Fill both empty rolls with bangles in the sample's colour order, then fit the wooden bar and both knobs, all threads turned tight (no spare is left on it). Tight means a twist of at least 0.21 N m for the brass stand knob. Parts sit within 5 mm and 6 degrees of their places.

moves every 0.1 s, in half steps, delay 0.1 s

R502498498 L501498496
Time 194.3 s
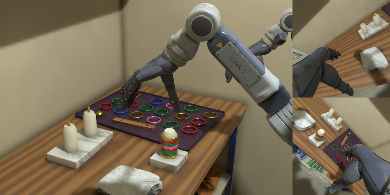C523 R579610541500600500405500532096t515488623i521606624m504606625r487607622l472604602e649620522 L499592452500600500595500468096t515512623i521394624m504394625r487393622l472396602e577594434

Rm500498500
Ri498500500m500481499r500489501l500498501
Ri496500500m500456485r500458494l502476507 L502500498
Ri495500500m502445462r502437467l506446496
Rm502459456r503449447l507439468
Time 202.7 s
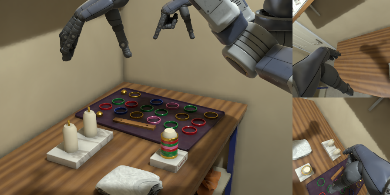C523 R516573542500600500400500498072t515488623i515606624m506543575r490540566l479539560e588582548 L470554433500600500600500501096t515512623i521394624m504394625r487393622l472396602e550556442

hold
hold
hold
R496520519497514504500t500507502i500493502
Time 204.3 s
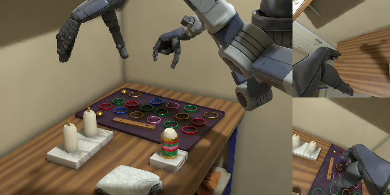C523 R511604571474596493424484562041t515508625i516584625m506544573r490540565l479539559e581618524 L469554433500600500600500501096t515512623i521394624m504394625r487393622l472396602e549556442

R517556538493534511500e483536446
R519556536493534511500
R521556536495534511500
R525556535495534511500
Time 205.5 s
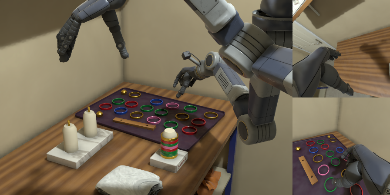C523 R526641594449586508494487599044t515506625i516587625m506544574r490540566l478539559e578632496 L470554433500600500600500501096t515512623i521394624m504394625r487393622l472396602e549556442

R545550518493534511500
R547550518493534511500
R546550516493532511500
R546548516493532511500
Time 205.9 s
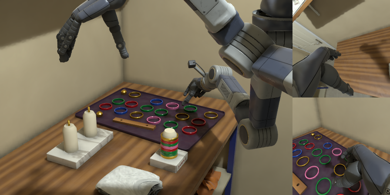C523 R536653599445582517520493598044t515506625i516587625m506544574r490540566l478539559e577633491 L470554433500600500600500501096t515512623i521394624m504394625r487393622l472396602e549556442

R544542514493530511500
R527526507497520506500
hold
hold
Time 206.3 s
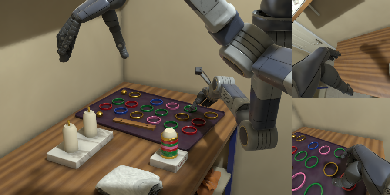C523 R544662603443578525540500592044t515506625i516587625m506544574r490540566l478539559e577633489 L470554433500600500600500501096t515512623i521394624m504394625r487393622l472396602e549556442

hold
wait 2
R504496498
hold
hold
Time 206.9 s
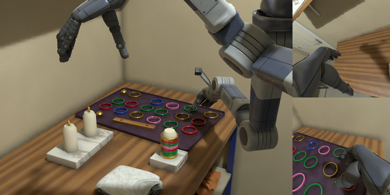C523 R544662603444579525541500591044t515506625i516587625m506544574r490540566l478539559e577633488 L470554433500600500600500501096t515512623i521394624m504394625r487393622l472396602e549556442

hold
R483524512
R467548524498500500500
R465554525e500494534
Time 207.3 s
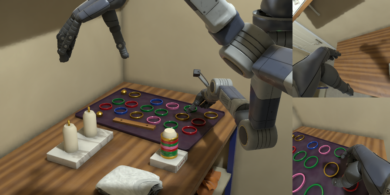C523 R541666604444579525540500591044t515506625i516587625m506544574r490540566l478539559e577633490 L470554433500600500600500501096t515512623i521394624m504394625r487393622l472396602e549556442

R470548520500500500500
R481536512
R488524504
R498512500
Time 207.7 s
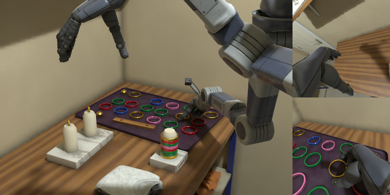C523 R535676609444579524540501592044t515506625i516587625m506544574r490540566l478539559e576632496 L469554433500600500600500501096t515512623i521394624m504394625r487393622l472396602e549556442

hold
hold
Rt499503500i499496500
Rt499511500i499488500
Ri500488500
